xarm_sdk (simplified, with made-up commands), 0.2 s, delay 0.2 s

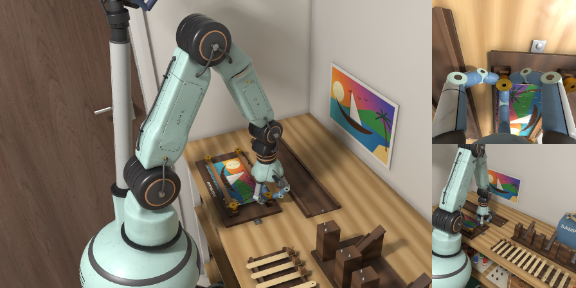R 305 74 814, 0 0 -100, -90 44 0, 20, tips 0 -18 132, 16 9 132, -15 9 131. Base. Camera -62 -901 1691, 19 82 -54, 95 -28 -10
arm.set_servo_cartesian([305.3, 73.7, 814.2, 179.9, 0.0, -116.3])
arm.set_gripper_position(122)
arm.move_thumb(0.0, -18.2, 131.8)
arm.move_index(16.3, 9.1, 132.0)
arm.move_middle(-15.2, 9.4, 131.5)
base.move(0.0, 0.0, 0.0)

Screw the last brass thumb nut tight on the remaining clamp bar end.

arm.set_servo_cartesian([305.7, 73.7, 815.3, 180.0, 0.0, -167.7])
arm.set_gripper_position(31)
arm.move_thumb(0.0, -8.1, 125.8)
arm.move_index(2.1, 1.3, 122.1)
arm.move_middle(-2.3, 1.3, 122.6)
base.move(-0.1, 0.0, 0.0)
